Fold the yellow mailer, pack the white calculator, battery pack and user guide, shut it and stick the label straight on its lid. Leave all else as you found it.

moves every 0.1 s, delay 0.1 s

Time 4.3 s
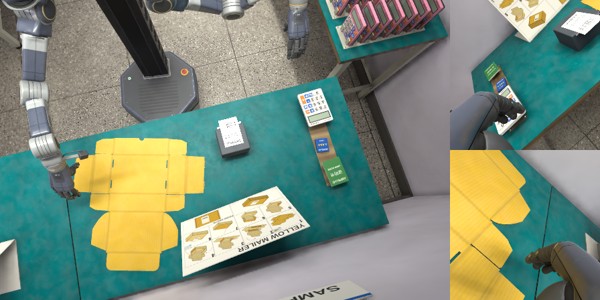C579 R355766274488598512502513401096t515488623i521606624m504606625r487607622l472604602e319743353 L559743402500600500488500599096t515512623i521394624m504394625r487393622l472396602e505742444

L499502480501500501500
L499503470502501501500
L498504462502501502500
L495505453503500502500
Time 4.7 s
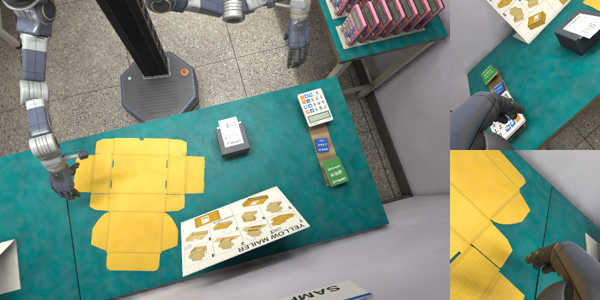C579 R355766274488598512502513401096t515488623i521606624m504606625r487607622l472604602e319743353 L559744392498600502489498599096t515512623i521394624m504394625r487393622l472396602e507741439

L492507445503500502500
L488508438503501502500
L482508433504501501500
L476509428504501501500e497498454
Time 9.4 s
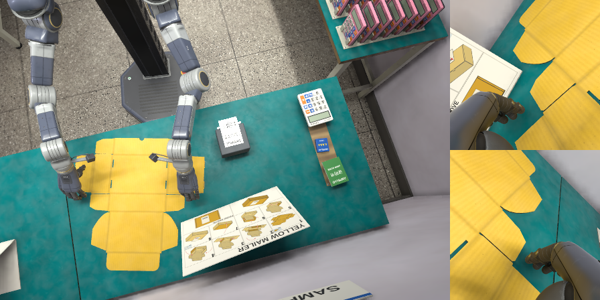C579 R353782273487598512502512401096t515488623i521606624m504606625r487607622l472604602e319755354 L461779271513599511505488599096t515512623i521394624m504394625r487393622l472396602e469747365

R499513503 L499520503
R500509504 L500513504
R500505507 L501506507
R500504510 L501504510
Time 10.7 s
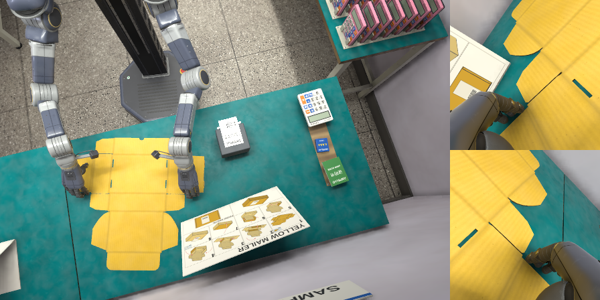C579 R353786277486599509503510401096t515488623i521607624m503610624r487607622l472604602e316759360 L460786276513599509505491599096t515512623i521393624m503388624r487393622l472396602e468753373

Rm501488502 Lm501513503 B455467522
Ri500499500m501489502 B454465523
Lm502509501 B455467522
Ri500501500 Lm502507501 B460471520
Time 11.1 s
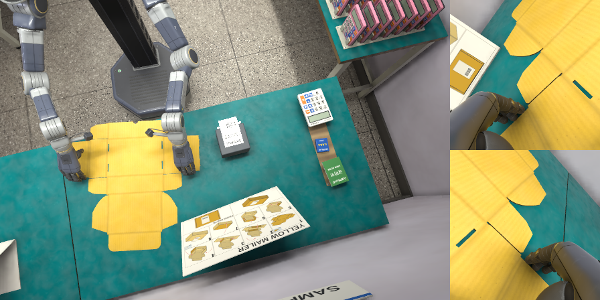C579 R346786295486599508511510401096t515488623i521605624m505604626r487607622l472604602e302760376 L453786302512599510497490599096t515512623i521394624m503397626r487393622l472396602e453754400

Rm500494501 L500504502m502506501 B468476517
Li501500500m501504501 B478484511
Rm499495501 Li501500500 B490493505
Li501500500m501503500
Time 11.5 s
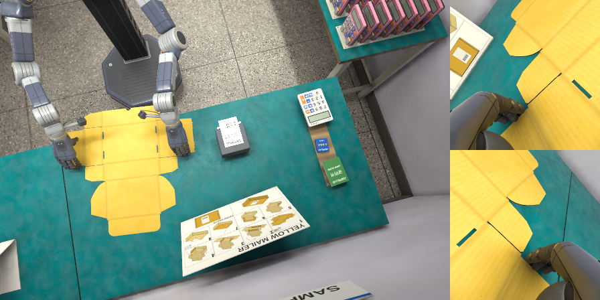C579 R342786305486599508515510402096t515488623i521607624m505604626r487607622l472604602e297759381 L449786317512599511493490599096t515512623i521394624m504398626r487393622l472396602e446753411

Rm499495501 Li499500500m501502500
Rm500497501 Li499500500m500499500
Rm501500500 L500504504502500501500m499496501
Rm501501500 Lm499494501
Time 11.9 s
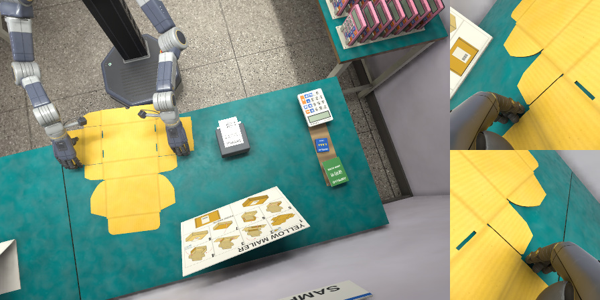C579 R342786304486599508515510402096t515488623i521606624m503601626r487607622l472604602e297759382 L449786316512599511493490599096t515512623i521394624m506401625r487393622l472396602e445753411

Rm501501500 L501504502m499494501
Rm501501501 Lm499493500
Rm501502501 Lm498492500
Rm502502501 Lm498491499
R500500500500500500500m502503500 L500500501500500500500m498490499
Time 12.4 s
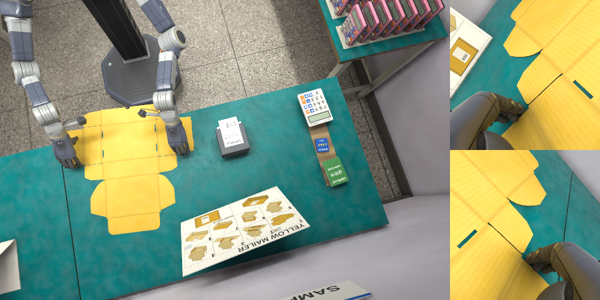C579 R342786305486599508515510402096t515488623i521606624m503603626r487607622l472604602e297759382 L449786317511599511493490599096t515512623i521394624m505399626r487393622l472396602e445754412

R499501500500498500500m502503500 L498501507500498500500m498490499
R497502500501496500500m501504500 L495502515501495500500
R496502501502494500500 L493502522502494500500m501501500
R496503501503494500500m500505500 L492502523503494501500m501504500
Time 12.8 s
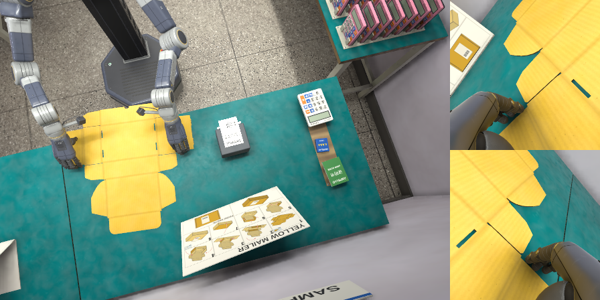C579 R341786304485599507520509402096t515488623i521606624m505604626r487607622l472604602e295760382 L447786322511599511488491599096t515512623i521392623m503387625r487393622l472396602e446758416

R496505501503494500500m500505499 L493503523503494501500i501502501m501506500
R495506500502495500500m500505499 L493504522502494500500i501503501m501507501
R496506501502497500500m499506499 L495505516502496500500m501507501
Li500504502m501507502
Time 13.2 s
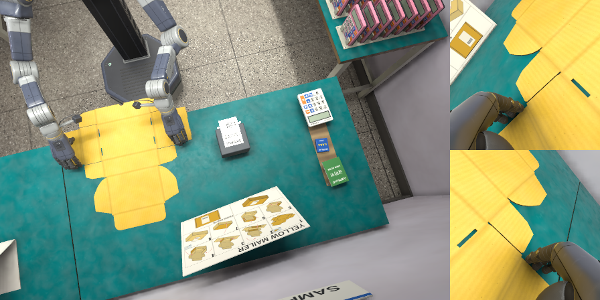C579 R340786305485599506527510404096t515488623i521606624m505605625r487607622l472604602e294760383 L444786330510599512480491598096t515512623i521392623m504389624r487393622l472396602e445763420

Rm498506500 L499504503m501508502
Rm498506500 Li500504502m501509502
R499504500m498507500 L499504502i500504501m501509502
R505493500503499500500 L503497494503500502500i500503501m501509502
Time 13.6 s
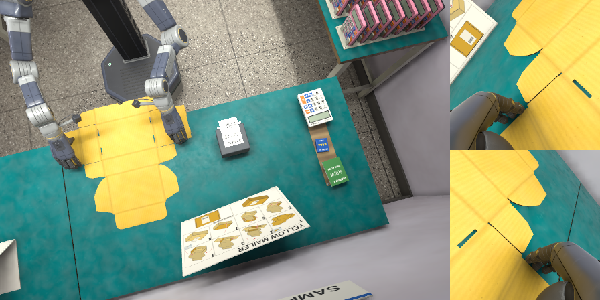C579 R340786305485599506527510404096t515488623i521606624m505605625r487607622l472604602e294760383 L444786330510599512480491598096t515512623i521394624m504391624r487393622l472396602e445763420

R514479500502497499500 L508488484503501503500
R527476507500493498500m500500499 L510487483501502507500i500499500m501506501
R537484519499489496500m501496500 L508492490498502512500i500498499m500498499
R540493525499487495500m501496500 L507497497498502514500m499495499
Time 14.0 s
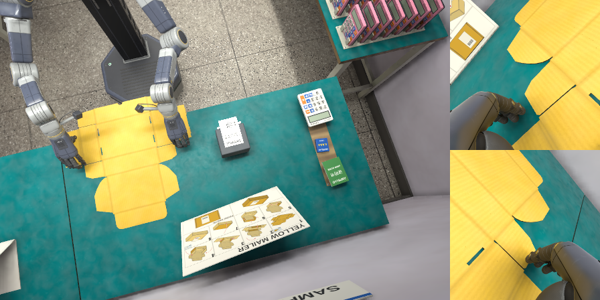C579 R348779306487599506535510407096t515488623i521606624m503610625r487607622l472604602e296757380 L447783324502599514483487598096t515512623i521396625m505400626r487393622l472396602e446758415

R539497525499486495500e507505503 L507498498498502514500
R535500521498485494500e504505504 L507499498498501514500m499497500
R532503519498484494500 L506500499498501514500
R533505520498485494500 L505500500498501514500m500499500
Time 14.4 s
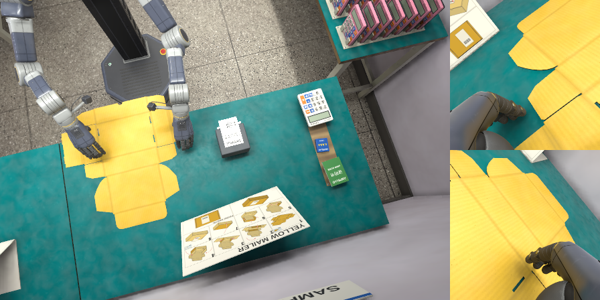C579 R365778316495600501555504416096t515488623i521606624m504607625r487607622l472604602e299760382 L449782322481598511488486598096t515512623i521399626m504394625r487393622l472396602e447756415

R536506522498486495500 L505500501497501514500
R537511522499491496500 L505500501497501514500
R536517520500496498500 L505500501498502514500
R523518513 L504499501499501510500
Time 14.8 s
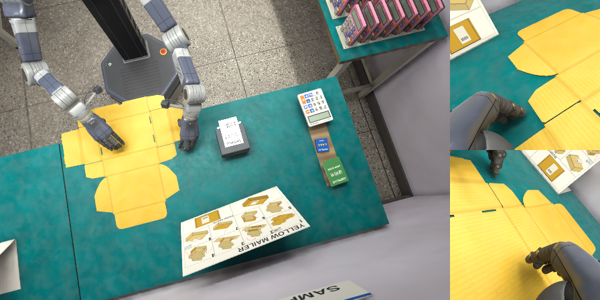C579 R381783325501600499568498427096t515488623i521606624m504607625r487607622l472604602e304764384 L451783322461592508493488599096t515512623i521399626m504394625r487393622l472396602e449755415

R508513506
R500506503494500498500
R497502504488500497500
R497501505485500497500
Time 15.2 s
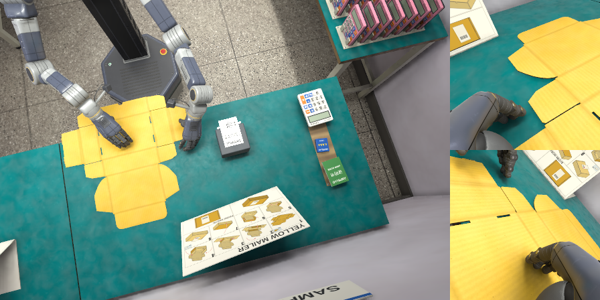C579 R386787327503600493569493428096t515487623i521606624m504607625r487607622l472604602e306767387 L451782322455589508494488599096t515512623i521399626m504394625r487393622l472396602e449754415

R497501505485500496500e488517520
R497502504485500496500m500499501
R497503504485500496500 L498500500
R498503503489500497500 L493500499
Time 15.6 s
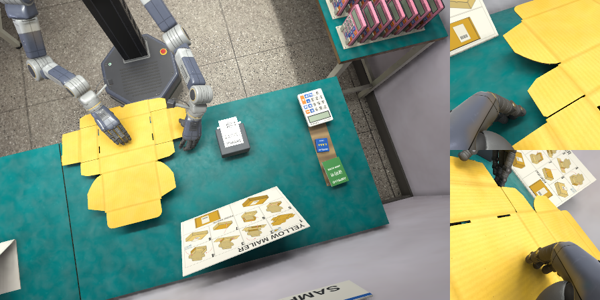C579 R386785328508595471568473431096t515487623i521606624m504607625r487607622l472604602e302774395 L451782322455589508494488599096t515512623i521399626m504394625r487393622l472396602e449754415

Rm500499500 L487500498
Rt502501500 L484500496
L484500496
R498505498505500501500 L489499498
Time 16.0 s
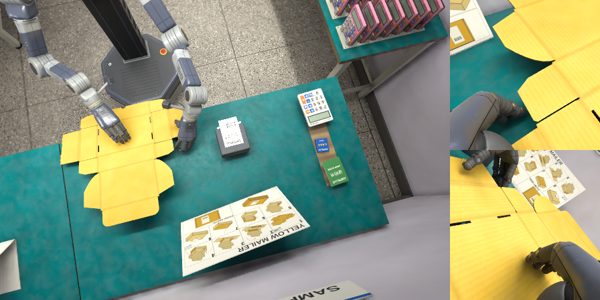C579 R386785328509593464567468433096t514487623i521606624m504607625r487607622l472604602e301777400 L446783321455589508494488599096t515512623i521399626m504394625r487393622l472396602e448755414

R499505496511500503500t502502501m500498500 L495499500
R499505495515500504500 Li500495498
R499505495516501503500m500498501 Li501494498
R499505496516501503500 Li501493498
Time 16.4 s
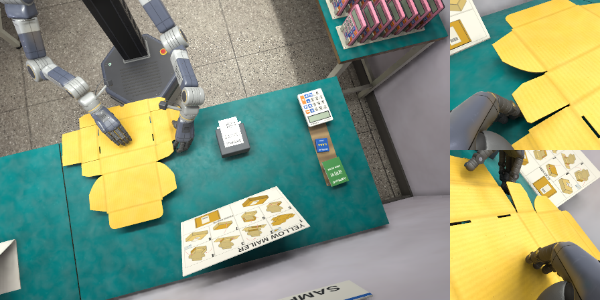C579 R386786327505598481569482429096t515487623i521606624m504607625r487607622l472604602e302772393 L444783321455589508494488599096t515512623i520398626m504394625r487393622l472396602e446755414

R499504497515500504500t502503501 Li501493498
R499505498513500503500
R498505499509500502500
R498506500505500501500
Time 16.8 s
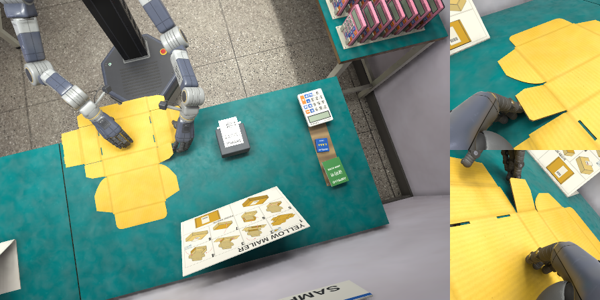C579 R386786326501600500569499427096t516489623i521606624m504606625r487607622l472604602e307765385 L444783321455589508494488599096t515512623i521393624m504394625r487393622l472396602e446756414

Rt499499500
Li501499500
R498506501503501502500
Li501500500
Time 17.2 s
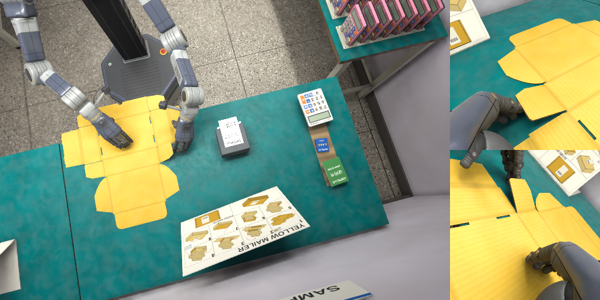C579 R386786326502600501569499427096t516488623i521606624m504606625r487607622l472604602e307765385 L444783321455589508494488599096t515512623i521393624m504394625r487393622l472396602e446755414

R497506501503500502500
Rm499500501
Li501500500
hold
R498507501
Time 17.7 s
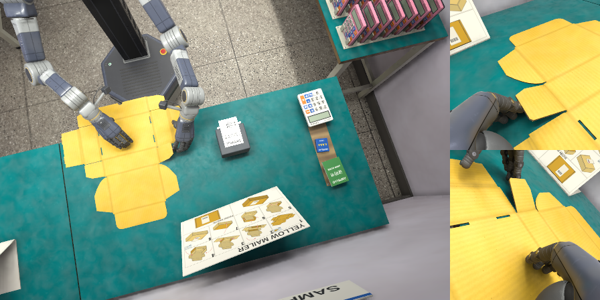C579 R386786326502600501569500428096t516488623i521606624m504606625r487607622l472604602e307765385 L444783321455589508494488599096t515512623i521393624m504394625r487393622l472396602e446755414

L499499499i500501500
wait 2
L499500500
Li501501501
Rm500501502
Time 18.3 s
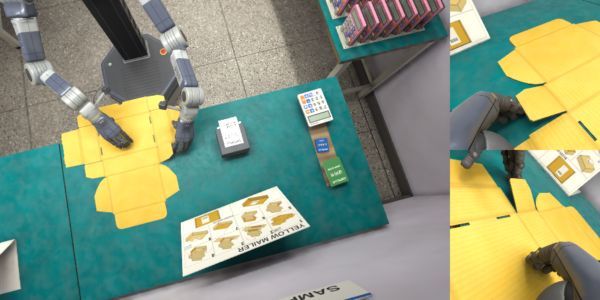C579 R386786326502600501569499428096t516488623i521606624m504606625r487607622l472604602e307765385 L444782320455589508494488599096t515512623i521395624m504394625r487393622l472396602e446755414

Li501499500
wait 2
Rm500501500
Rm500502500
hold
L498498500500502499500
